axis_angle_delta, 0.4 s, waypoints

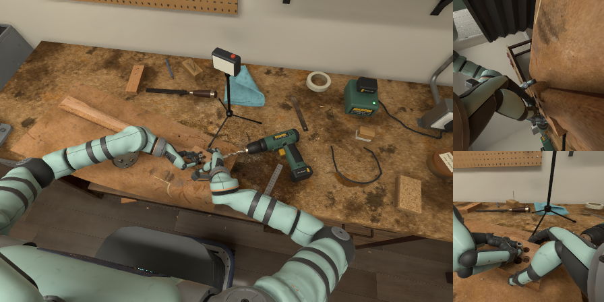R 423 -40 26, 16 69 -71, 97 -23 0, 68, tips 12 -2 105, 17 78 106, 3 78 106. L 422 -22 46, 54 -67 -50, 78 63 0, 0, tips 13 -29 105, 14 -46 106, 5 -36 59. Base. Camera 119 -211 750, 44 12 -89, 20 -98 -4

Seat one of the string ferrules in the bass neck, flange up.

right position: 0.0 0.0 0.0; rotation: 0.06 0.22 0.97 0.3; gripper: 5.3; thumb: 0.1 2.5 0.0; index: 0.0 -1.9 0.0; middle: 0.1 -1.0 0.0
left position: 0.0 0.1 -0.5; thumb: 0.0 -0.3 -0.1; index: 0.0 0.3 -0.1; middle: 0.0 0.0 0.0
base: 0.0 0.0 0.0
